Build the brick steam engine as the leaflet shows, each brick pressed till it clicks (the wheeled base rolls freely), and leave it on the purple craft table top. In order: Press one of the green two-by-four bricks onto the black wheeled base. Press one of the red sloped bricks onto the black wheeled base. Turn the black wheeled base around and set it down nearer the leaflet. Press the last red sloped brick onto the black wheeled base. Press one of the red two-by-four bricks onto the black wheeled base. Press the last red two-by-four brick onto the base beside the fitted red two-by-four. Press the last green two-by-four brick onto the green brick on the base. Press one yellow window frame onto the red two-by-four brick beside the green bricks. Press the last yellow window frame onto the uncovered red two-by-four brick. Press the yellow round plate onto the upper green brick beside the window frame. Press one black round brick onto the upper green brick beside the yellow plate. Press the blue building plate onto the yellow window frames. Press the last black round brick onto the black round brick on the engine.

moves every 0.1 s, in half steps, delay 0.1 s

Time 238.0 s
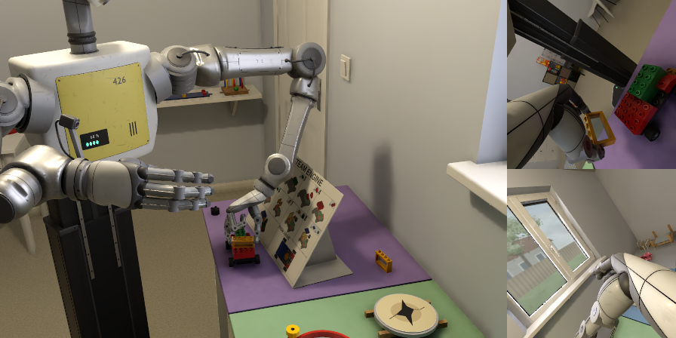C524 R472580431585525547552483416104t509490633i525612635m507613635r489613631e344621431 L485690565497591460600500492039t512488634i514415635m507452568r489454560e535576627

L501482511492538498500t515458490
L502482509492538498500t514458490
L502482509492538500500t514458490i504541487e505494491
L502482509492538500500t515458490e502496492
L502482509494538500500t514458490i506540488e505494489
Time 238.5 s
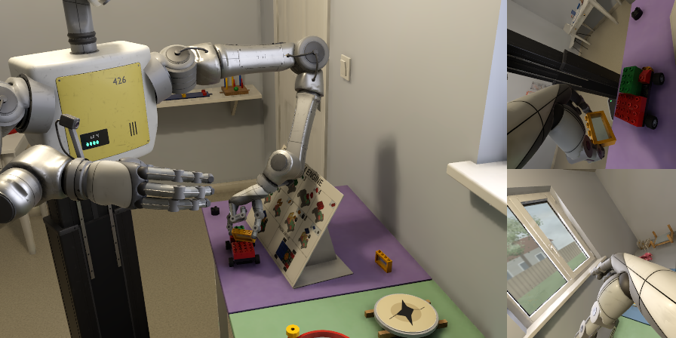C524 R472580431584525547552483416104t509490633i525612635m507613635r489613631e344621431 L486685567483588455591496459039t512488634i514415635m507452568r489454560e537572624

L502482509494538500500t514458490i507540488e506492485
L502482509493538502500t514458490e506494481
L504482507493538502500t514458490e507492477
L504482509493538502500t514458490i505541487e506492479
L505480510493538502500t514458490e504494478
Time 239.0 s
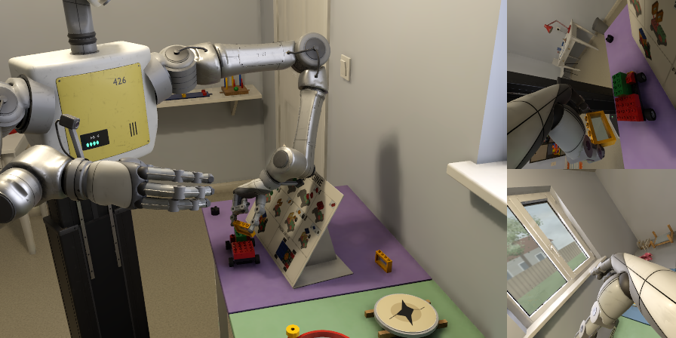C524 R472580431585525547552483416104t509490633i525612635m507613635r489613631e344621431 L486681569467585458571493430038t512488634i517415635m507452568r489454560e538570621

L505482510494536505500t514458490i507540488e506492479
L506482508496536505500t514458490
L509484507494538505500t513458490
L510484507494538505500t513458490i503541487
L510486507496538505500t513459490i502542486
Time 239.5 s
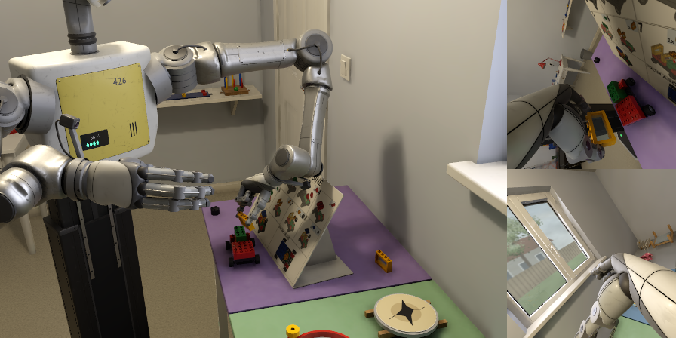C524 R472580431585525547552483416104t509490633i525612635m507613635r489613631e344621431 L488676572451581467544490410038t512488634i519415636m507452568r489454560e539568616

L512486508498538506500t513458490i504541487
L515488506498538506500t514458490i507540488
L515492506498538506500t513458490
L515494506498538506500t513458490
L517496507499538504500t513458490i504541487e506498456
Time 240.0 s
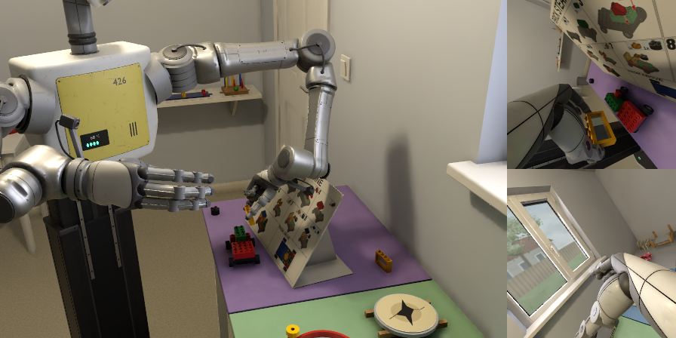C524 R472580431585525547552483416104t509490633i525612635m507613635r489613631e344621431 L491673575438577485511489401038t512488634i517415635m507452568r489454560e540567610

L517500505501538504500t513458490
L511506505502540507500t513458490
L505512506503540505500t513458490i507540488
L499516504503538505500t513458490
L493518502503538505500t513458490i505541487
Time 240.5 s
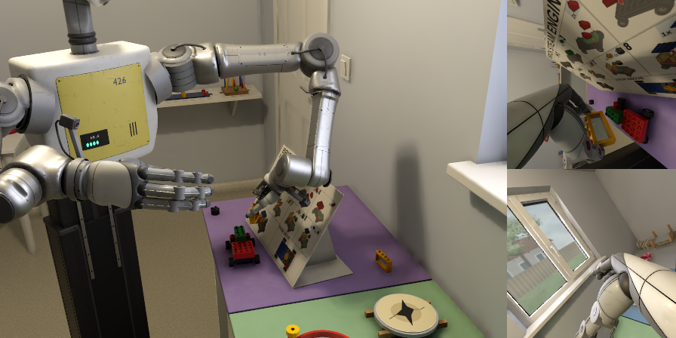C524 R472580431585525547552483416104t509490633i525612635m507613635r489613631e344621431 L495674577432573509476489404038t512488634i516415635m507452568r489454560e542568599

L489520503503538503500t513459490i502542486
L487520502503538503500t513458490i505541487
L487520501505540504500t513458490i507540488
L485522500506540502500t513458490
L485522500506538502500t513459490i502542486e486528419
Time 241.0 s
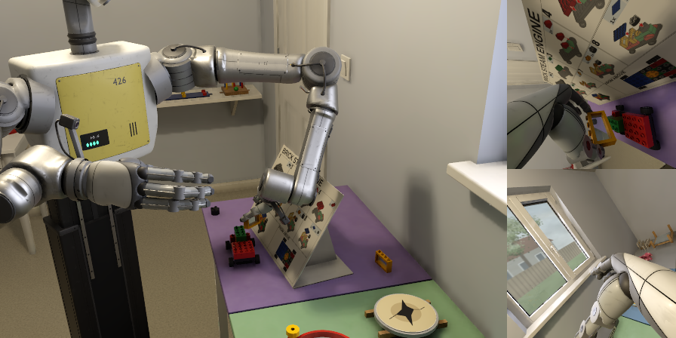C524 R472580431585525547552483416104t509490633i525612635m507613635r489613631e344621431 L493680578438569538441490420038t512488634i519415636m507452568r489454560e541577579

L484520499506538502500t513459490e481530420
L484520499506540500500t513459490i498543485e480534426
L483520501506540500500t514459489i491544483
L483520501507540498500t515459489
L483520501507538498500t516459490i495544484
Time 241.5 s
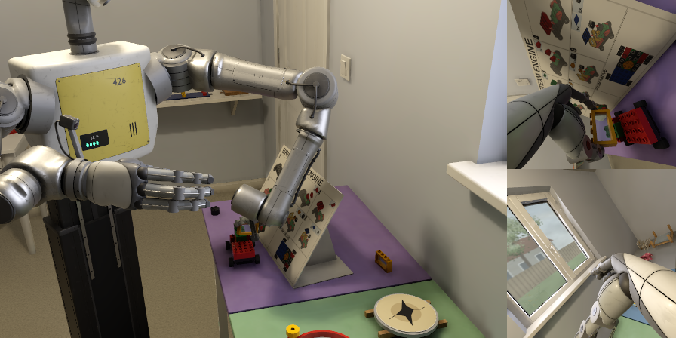C524 R472580431585525547552483416104t509490633i525612635m507613635r489613631e344621431 L490685579453566559418493443037t512487634i527416636m507452568r489454560e537584564

L485518502505532497500t517458489i505540487
L489514503503524497500t517458489
L491510504503520497500t516458489i503541486
L491510504503520497500t517458489i506540487
L490514505503524497500t516458489i506539488
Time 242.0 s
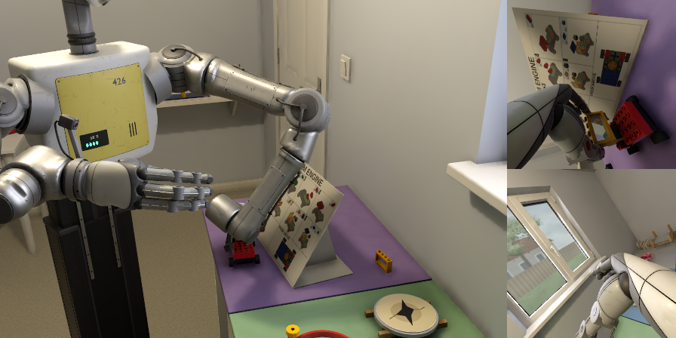C524 R472580431585525547552483416104t509490633i525612635m507613635r489613631e344621431 L487689580473563573406498467039t512488634i514416635m507452568r489454560e530592550

L488518507504528495500t516458489
L488524511503522497500t516458489i506540488
L491528518501512498500t516458489
L494520515501504498500t516458489
L498508508t516458490
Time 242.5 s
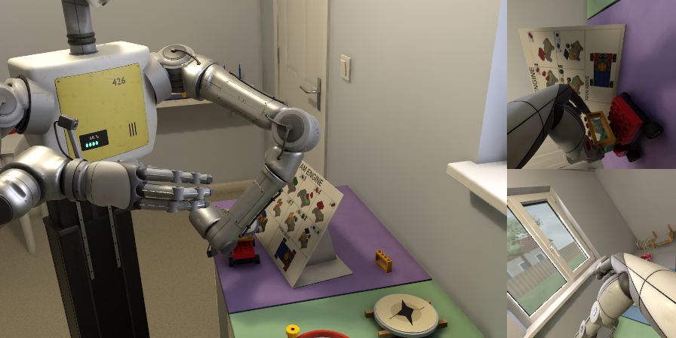C524 R472580431585525547552483416104t509490633i525612635m507613635r489613631e344621431 L485695582489562578401501485038t512488634i514415635m507452568r489454560e522602542

Lt516458490
Lt515458490
Lt515458490
L498500506t515458490
L497502512498502501500t515458490
L497504510t515458490
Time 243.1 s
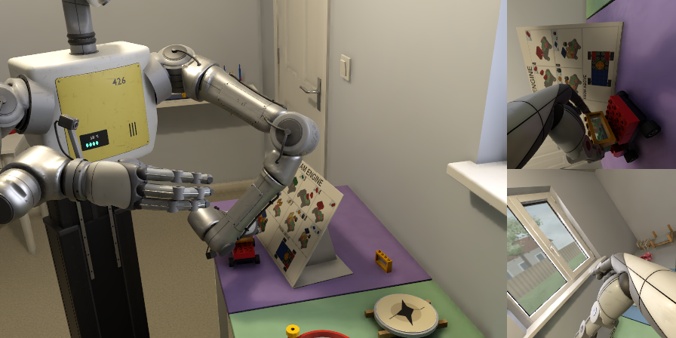C524 R472580431585525547552483416104t509490633i525612635m507613635r489613631e344621431 L485696583490561578401502486038t512488634i514415635m507452568r489454560e522603542

L498504506t515458490
Lt514458490
Lt514458490
Lt514458490
Lt514458490
Lt514458490
Lt513458490
Lt513458490
L501500502t513458490
Lt513458490
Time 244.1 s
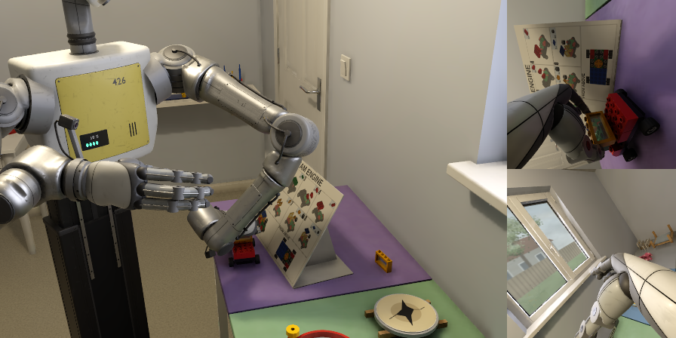C524 R472580431585525547552483416104t509490633i525612635m507613635r489613631e344621431 L485697584490562578401501487039t512488634i514415635m507452568r489454560e522604542

Lt513458490
Lt513458490
Lt512458490
L499500504t512458490
L499502504t512458490
Lt512458490
L499504502t512458490
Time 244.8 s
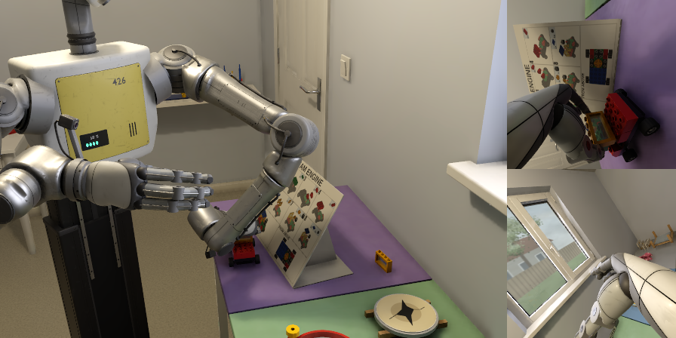C524 R472580431585525547552483416104t509490633i525612635m507613635r489613631e344621431 L485697584490562578401501487039t512488634i514415635m507452568r489454560e522604542

L499506502t511458490i507541487
Lt511458490
L499506502t511458490
L499504502t511458490
R501498504 Lt511458490
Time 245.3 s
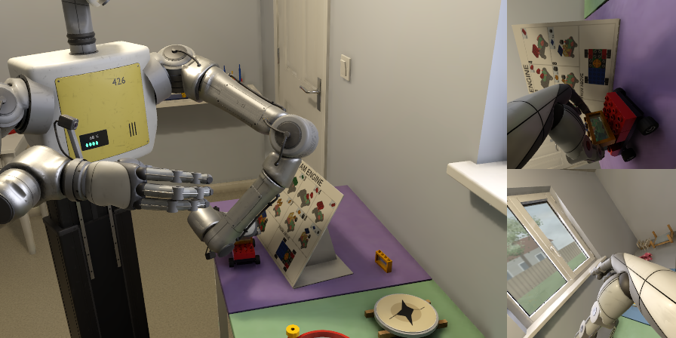C524 R472580431585525547552483416104t509490633i525612635m507613635r489613631e344621431 L485698584490562578401501487039t512488634i514415635m507452568r489454560e521605542

Lt511458490
Lt510458490
L499500504t510458490
L499494504t510458490
L499492502t510459490
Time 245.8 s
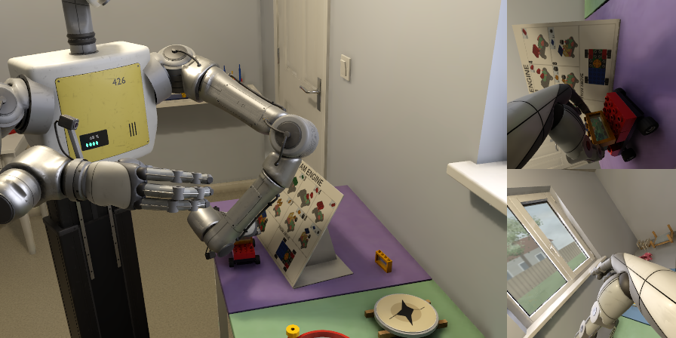C524 R472580431585525547552483416104t509490633i525612635m507613635r489613631e344621431 L485698584490562578401501487039t512488634i515415635m507452568r489454560e521605542

Lt510458490
Lt509458490
Lt509458490
L499500502t509458490
L499502502t509459490
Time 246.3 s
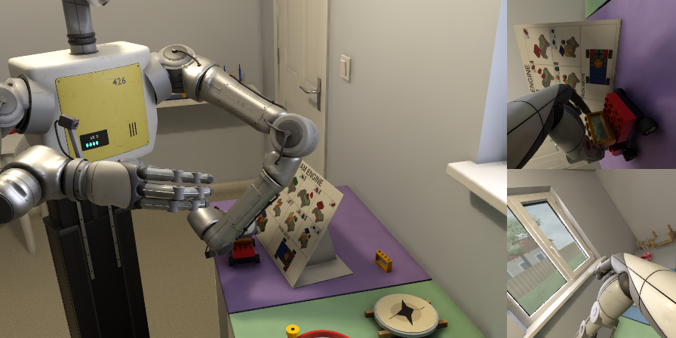C524 R472580431585525547552483416104t509490633i525612635m507613635r489613631e344621431 L485697584490562578401501487039t512488634i515415635m507452568r489454560e522604542

Lt509459490
L499502502
L499504502
L499506502
hold
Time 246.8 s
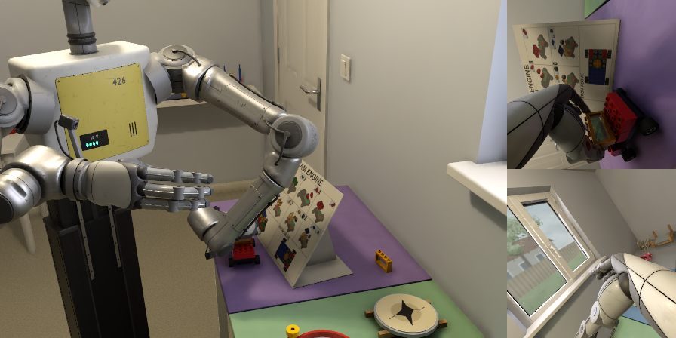C524 R472580431585525547552483416104t509490633i525612635m507613635r489613631e344621431 L485698584490562578401501487039t512488634i515415635m507452568r489454560e521605542

hold
hold
L500508500502500501500
L500514500504500501500
L500516500506500502500
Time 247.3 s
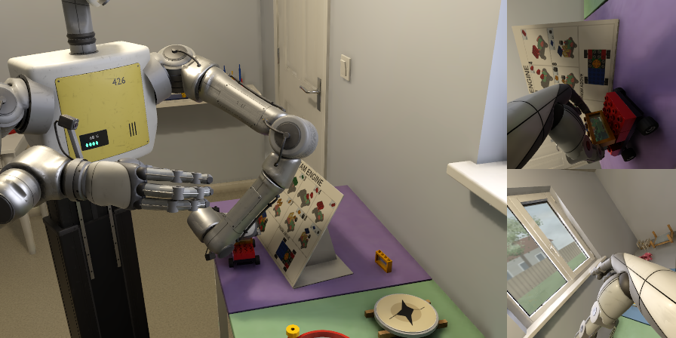C524 R472580431585525547552483416104t509490633i525612635m507613635r489613631e344621431 L485698584490561579401501487039t512488634i515415635m507452568r489454560e521605542

L502516501506500502500
L502516501
L501516502500500500500t503459490
L501516504500500500500t503459490
Lt503459490
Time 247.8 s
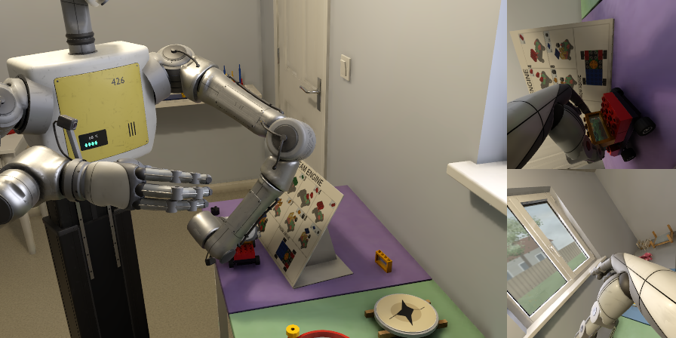C524 R471580431585525547552483416104t509490633i525612635m507613635r489613631e344621431 L485699583490557582401501487039t512488634i514416635m507452568r489454560e520607542

Lt503459490
Lt503459490
L501514504t503459490
L501508504t503459490
L501502504t503459490
L499500504500500500500t503459490
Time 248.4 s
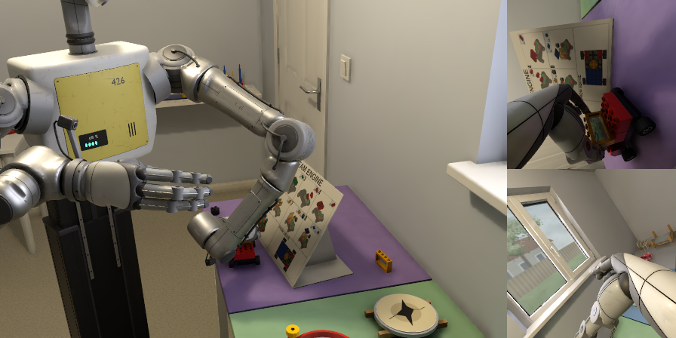C524 R471581431585525547552483416104t509490633i525612635m507613635r489613631e344621431 L485699583490557582401501487039t512488634i514416635m507452568r489454560e520607541

L500498500t503458490
L502498486t504459490
L505498468t504459490i507541486
L507500448t503459490
L507502431t504459491i503542486
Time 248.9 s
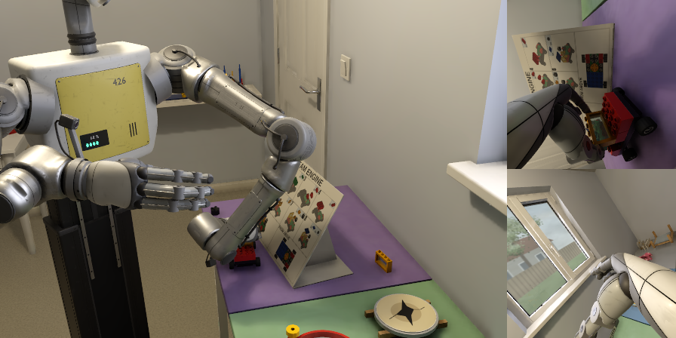C524 R472580431585525547552483416104t509490633i525612635m507613635r489613631e344621431 L486698578491556582401502487038t512488634i523416636m507452568r489454560e519605539

L507506431t504459490
L509508440t506458490i491541485
L507508454
L506506471t503459491i491539487
L502500484t502458490i504541486
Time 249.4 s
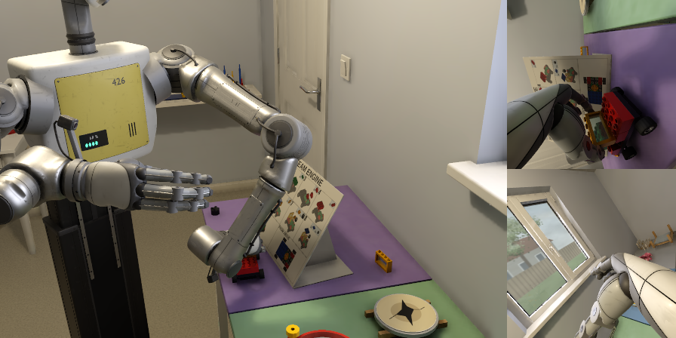C524 R472581431585525547552483416104t509490633i525612635m507613635r489613631e344621431 L488698563490556582401502487039t512489634i518416635m507452568r489454560e516603534

Lt500458490i506542485
Lt499458490
Lt498458490i503542485
Lt497458490i496539487
Lt496458490i502541486
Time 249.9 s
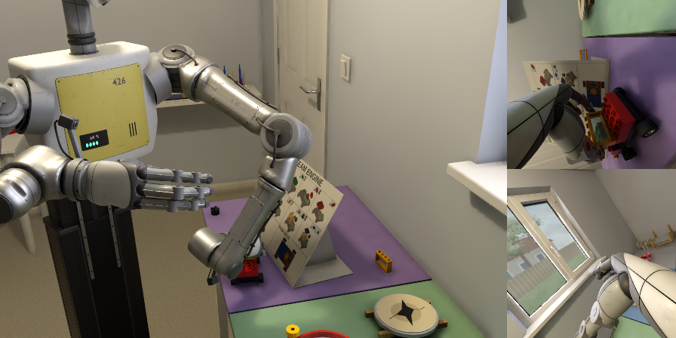C524 R472580431585525547552483416104t509490633i525612635m507613635r489613631e344621431 L488699561490557582401501487039t512490634i520417635m507452568r489454560e516602533

Lt493457489i507543485
Lt492458489i504542485
Lt492458489i500540486
Lt491458489i497539487
Lt490459489i493537488
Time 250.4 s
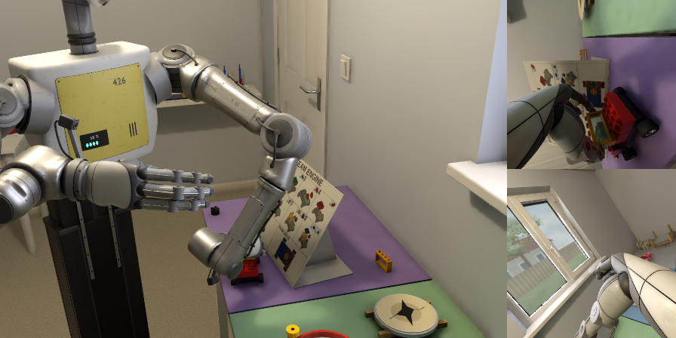C524 R472580431585525547552483416104t509490633i525612635m507613635r489613631e344621431 L488698561490557582401502487039t512489634i529417636m507452568r489454560e516602533

Lt490459489i491535489
Lt489459489i494537487
Lt489459489i498540486
Lt489459490i500541486
Lt489458490
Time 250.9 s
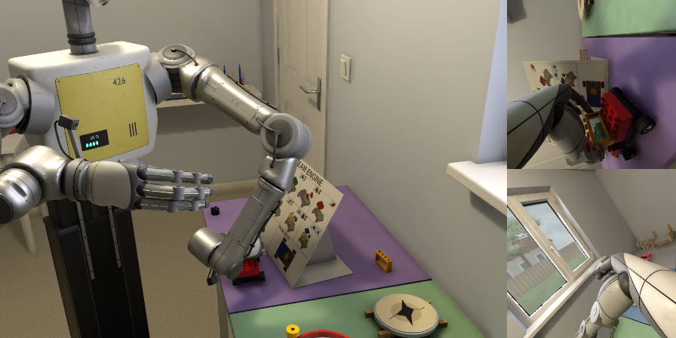C524 R472580431585525547552483416104t509490633i525612635m507613635r489613631e344621431 L488699561490557582401501487039t512490633i520417635m507452568r489454560e516602534

L501504502t489458489i504542485
L503508503498500499500t489457489i507543485
L503510503496500501500t489458489
L499512504t489459490i505543486
L497512503498500501500t489461490i501542486
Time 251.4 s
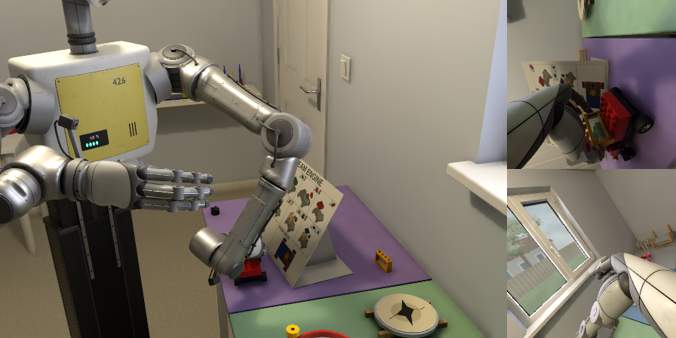C524 R472580431585525547552483416104t509490633i525612635m507613635r489613631e344621431 L489699561490558581401501487039t512488633i521415635m507452568r489454560e516602534

L497512503498500499500t489460490i504544485
Lt489460490
Lt503460491i500542486
Lt503460491
Lt504458491
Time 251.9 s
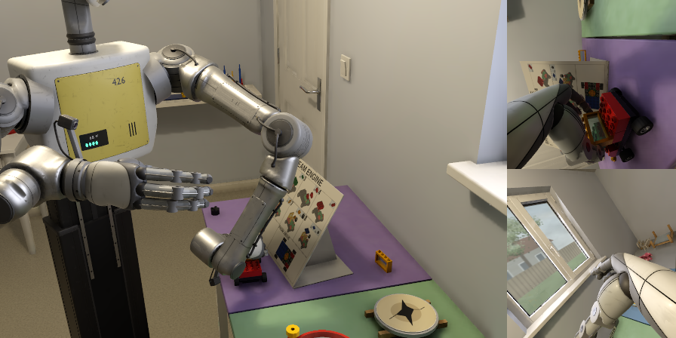C524 R472580431585525547552483416104t509490633i525612635m507613635r489613631e344621431 L489700561490558580401501487039t512489633i515416635m507452568r489454560e516602534

L496506505498500499500t503459491
Lt502459491
Lt502459491
Lt502459491i507542487
Lt501463492i506538489
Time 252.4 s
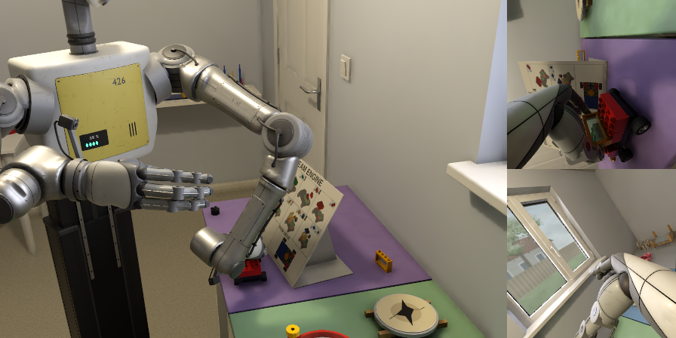C524 R472580431585525547552483416104t509490633i525612635m507613635r489613631e344621431 L489700561490559580401500488039t512488633i514415635m507452568r489454560e517602535

L497504503t500483498i503518497
L499502504t500500499i500500501
L499500502500500500500t500501500i500499500
L499498502
L499496502t500500501i500500499
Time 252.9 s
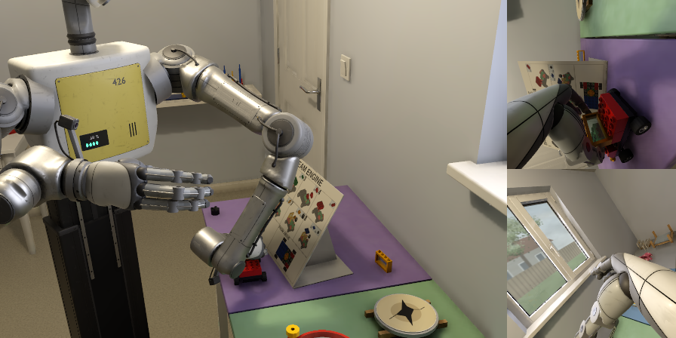C524 R472580431585525547552483416104t509490633i525612635m507613635r489613631e344621431 L489700561490559580401499488042t512490633i514413635m507452568r489454560e517602535

L501494502t500501500i500499500
L504478501t499504500i500494500m500500502r500501502
L510456501t499507500i501491501m500501506r500501505
L526448489494492498500t498508500i501490500m500500506r500503507
L543454475488480497500t499504500m500500507r500502507
